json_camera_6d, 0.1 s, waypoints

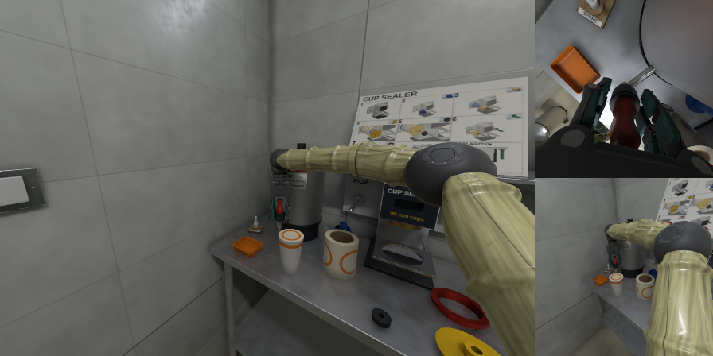R 52 151 764, 0 98 21, 100 0 -2, 50. Base. Camera 478, 0 -98 -22
{"arm": {"position": [0.052, 0.151, 0.764], "rotation": [0.023, -0.213, 0.977, 1.000, 0.005, -0.022], "gripper": 0.050}, "base": [0.000, 0.000, 0.000]}

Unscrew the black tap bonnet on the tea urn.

{"arm": {"position": [0.052, 0.151, 0.764], "rotation": [0.023, -0.214, 0.977, 1.000, 0.005, -0.022], "gripper": 0.020}, "base": [0.001, 0.000, 0.000]}
